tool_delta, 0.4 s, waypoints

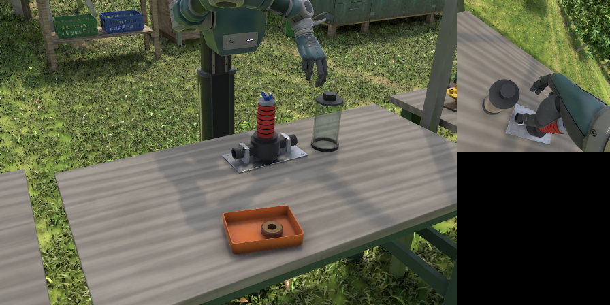R 271 493 1422, 0 100 0, 33 0 -94, 55, tips 15 12 124, 24 82 126, 6 83 125, -10 40 66, -22 39 60. Base. Camera 738, 0 47 88, 100 1 0

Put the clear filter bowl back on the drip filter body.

R556509511499500484498t500501500i500499500m500498500r500500500l501500500 B500500500
